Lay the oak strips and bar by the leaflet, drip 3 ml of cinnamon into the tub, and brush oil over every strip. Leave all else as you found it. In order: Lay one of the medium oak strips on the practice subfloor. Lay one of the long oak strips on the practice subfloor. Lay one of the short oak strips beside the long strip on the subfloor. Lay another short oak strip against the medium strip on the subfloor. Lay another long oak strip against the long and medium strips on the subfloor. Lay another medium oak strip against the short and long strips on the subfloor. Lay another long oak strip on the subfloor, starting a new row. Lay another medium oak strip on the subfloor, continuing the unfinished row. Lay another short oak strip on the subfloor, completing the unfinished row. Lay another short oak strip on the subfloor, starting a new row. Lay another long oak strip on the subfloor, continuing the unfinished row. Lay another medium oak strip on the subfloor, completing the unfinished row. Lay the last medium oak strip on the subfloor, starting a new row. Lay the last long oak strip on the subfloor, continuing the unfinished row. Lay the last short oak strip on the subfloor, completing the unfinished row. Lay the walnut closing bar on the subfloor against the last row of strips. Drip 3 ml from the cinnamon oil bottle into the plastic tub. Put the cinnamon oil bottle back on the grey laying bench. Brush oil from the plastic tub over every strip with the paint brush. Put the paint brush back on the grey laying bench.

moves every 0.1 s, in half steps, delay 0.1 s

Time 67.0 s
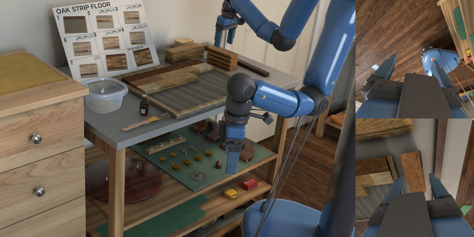C527 R560686797495600506571500570074e614657739 L550692554500600500505500600094e612659598

hold
R502522498495500495500
R503542496489498490491
R502546498491498493500
R500538500
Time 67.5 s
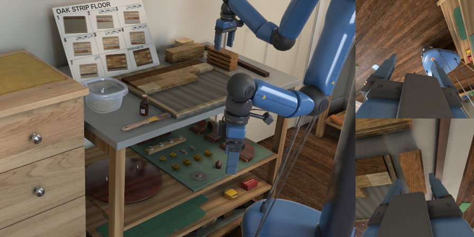C527 R561691797499600502571500571074e613656740 L550692554500600500505500600094e612659598

R500522500
hold
hold
R500498500500500500460
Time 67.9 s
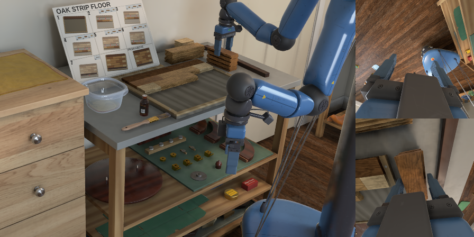C527 R561696797500600500571500571065e614656740 L550692554500600500505500600094e612659598

R500500500500500500460
R500500500500500500490
R500500500500500500490
R500500500500500500490
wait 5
R497482493500510500500
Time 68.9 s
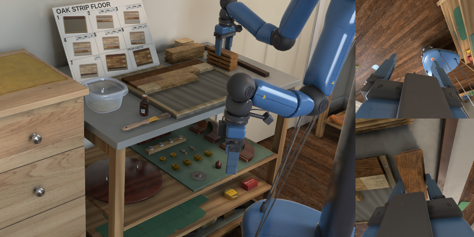C527 R561696797500600500571500571056e614656739 L550692554500600500505500600094e612659598

R493466481502522500500
R488476462502540502500
R482494443500560502500
R476502430500574502500
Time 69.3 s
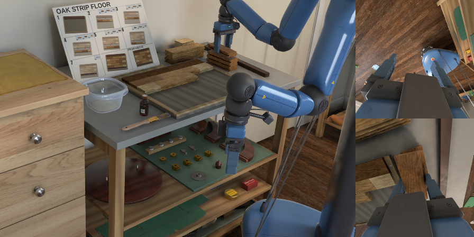C527 R559692792499600501582500557056e614657738 L550692554500600500505500600094e612659598

R475506425500578502500
R475510425498580502500
R475512423496582499500
R475514423496582499500
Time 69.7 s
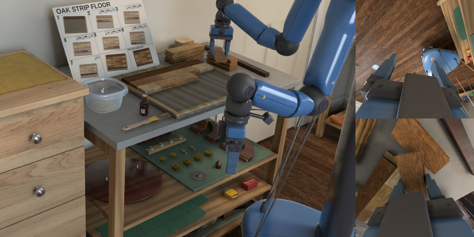C527 R554693776499600502600501502056e616659730 L550692554500600500505500600094e612659598

R475516425498580500500
R478514432498574500500
R481514440500566502500
R486518459500546502500
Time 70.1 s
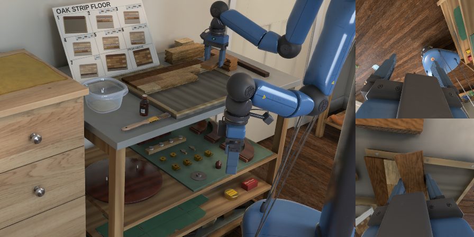C527 R548697760501600500583500445056e618659726 L550692554500600500505500600094e612659598

R493520479498528500500
R498516490498514500500
R499508496
hold
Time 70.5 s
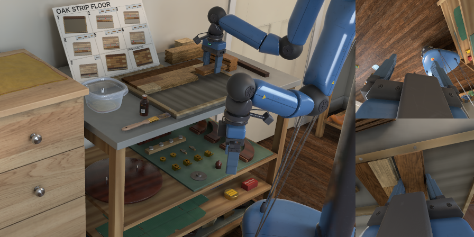C527 R546701753500600500567500426056e619660724 L550692554500600500505500600094e612659598

R500500500
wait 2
R500498500
hold
R500500500
R502510500
R502518500
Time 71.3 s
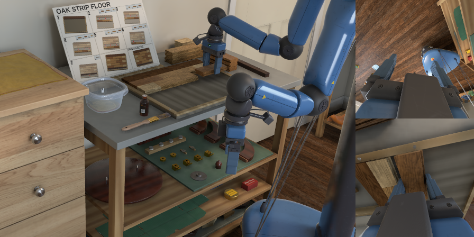C527 R546701753500600500567500426056e619660724 L550692554500600500505500600094e612659598

R497514495
R493506493
R495506495
R498512498
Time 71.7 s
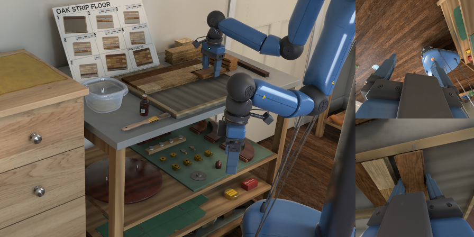C527 R546705752500600500567500426056e619660724 L550692554500600500505500600094e612659598

R500512500
R502512500500500498510
R502510500502500498505
hold
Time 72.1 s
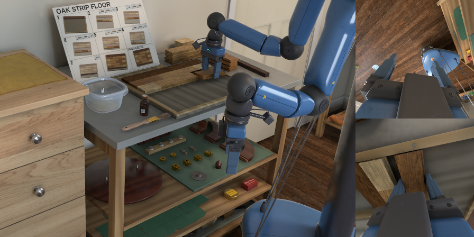C527 R546706752500600499567500426056e619660724 L550692554500600500505500600094e612659598

hold
R500498502502500500500
R497492504513500510500
R495488505523500522500
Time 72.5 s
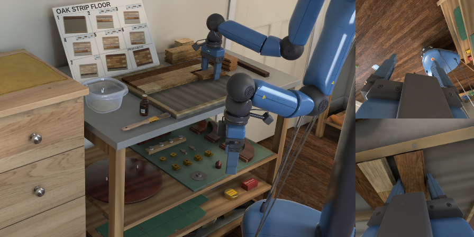C527 R546707752500600501567501426061e620660723 L550692554500600500505500600094e612659598

R495488507527500524500
R490490513525500522500
R485494518514500514500
R483498520
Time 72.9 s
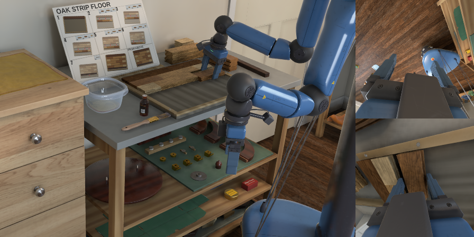C527 R544705754483597519565525428061e629661720 L550692554500600500505500600094e612659598

R483500518
R488500514
R495500507
R497498504502500500500
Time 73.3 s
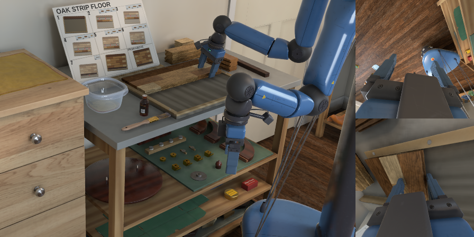C527 R541705758482596520565527429062e626661721 L550692554500600500505500600094e612659598

hold
hold
R502498498
R507496491
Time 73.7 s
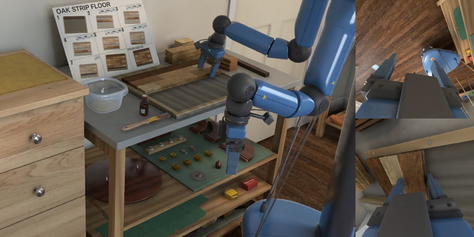C527 R541705758482596520565527429062e626661721 L550692554500600500505500600094e612659598

R507492491
R507482495500500500513
R502464502
R494452513498500498500
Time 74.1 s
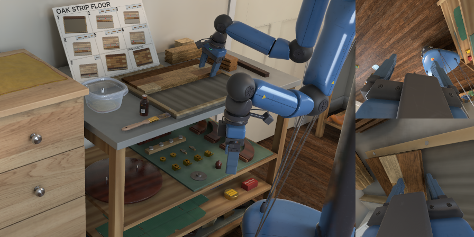C527 R542703757481596521565528429061e628661720 L550692554500600500505500600094e612659598

R479460543495500495500
R467476572491500493500
R461484585489500490500
R461486585491500491500
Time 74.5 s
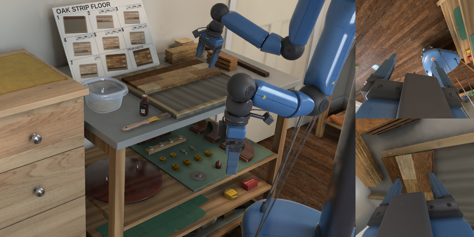C527 R538694765484597517565523428074e617659725 L550692554500600500505500600094e612659598

R461486585491500493500
R461488583491500493500
R463488583491500491500
R463490585491500491500
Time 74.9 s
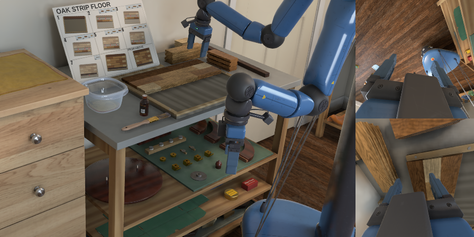C527 R529692784491599509567513427074e600652738 L550692554500600500505500600094e612659598

R461492585491500493500
R461494581493500493500
R470498562495500495500
R481502542496500497500
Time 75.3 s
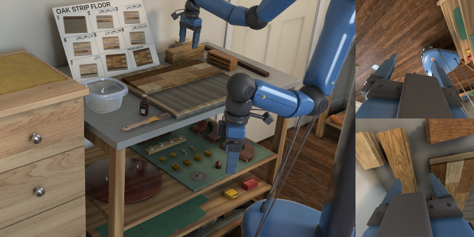C527 R520690803499600502567503426074e585638754 L550692554500600500505500600094e612659598

R491502521
R495500507
R498500502
R500500502500500500500
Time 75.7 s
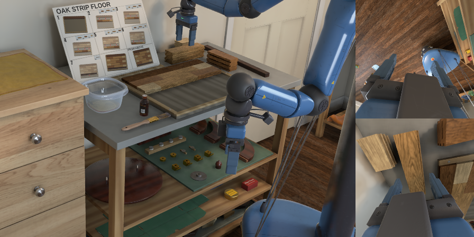C527 R517691809500600500567500426074e580631760 L550692554500600500505500600094e612659598

hold
hold
hold
hold
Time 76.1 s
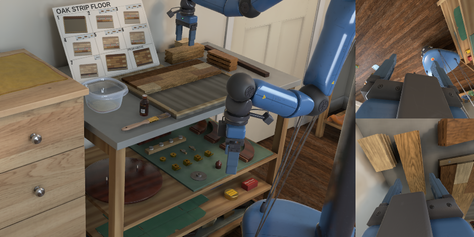C527 R517691809500600500567500426074e580631760 L550692554500600500505500600094e612659598

R498522498
R498544498500502500491
R498544498
R500534500
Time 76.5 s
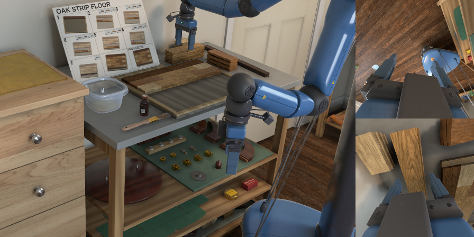C527 R517697809500600500567500426074e580630760 L550692554500600500505500600094e612659598

R500520500
hold
hold
R500498500500500500460
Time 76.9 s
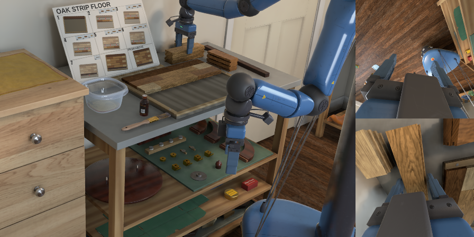C527 R517701809500600500567500426065e579629760 L550692554500600500505500600094e612659598

R500500500500500500460
R500500500500500500490
R500500500500500500490
R502500500500500500490
hold
hold
R500500500
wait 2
R501470494
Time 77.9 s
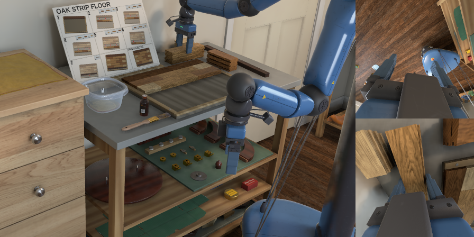C527 R517701809500600500567500426056e579629760 L550692554500600500505500600094e612659598

R503446482
R506456446
R509478412
R512494397
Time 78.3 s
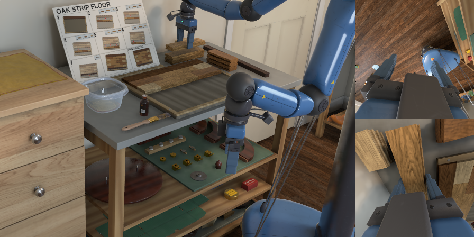C527 R518693803500600500567500425056e582635756 L550692554500600500505500600094e612659598

R512500393
R512502395
R510504396
R506504394
